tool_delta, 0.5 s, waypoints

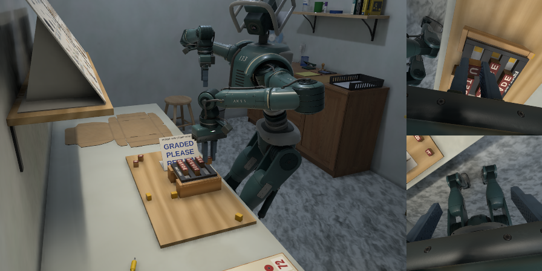R 9 338 1452, 0 100 0, -7 0 100, 110. L 26 500 999, 0 100 0, -89 0 -45, 19. Base. Camera 628, 0 39 92, 100 -1 0

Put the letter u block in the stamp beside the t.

R500500500 L469503524500499510490
